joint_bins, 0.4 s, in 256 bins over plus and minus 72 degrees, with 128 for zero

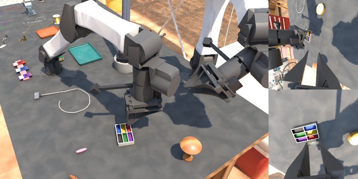R joints 54 51 46 82 90 -49, 349 47 53, 0 1 -100, -97 -23 -1, 29. L joints -12 -4 114 67 43 4, 301 221 150, 19 -71 -68, -18 65 -73, 26. Camera 820 103 575, -76 -6 -65, -8 100 0

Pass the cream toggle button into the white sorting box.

129 128 129 128 129 125 88 128 128 128 128 128 128 88
